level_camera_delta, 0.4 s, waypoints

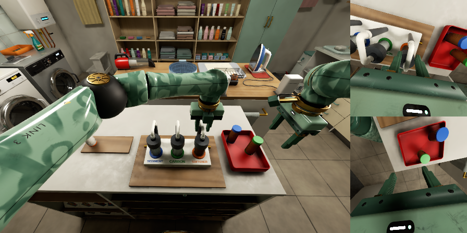R 356 358 267, 0 100 0, 1 0 100, 68. L 111 412 343, 0 100 1, 100 0 -2, 34. Base. Head 0 45. Camera 589, 0 71 71, 100 0 0

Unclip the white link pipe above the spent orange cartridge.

R500500500 L500502500500500500466 B500500500 E499500
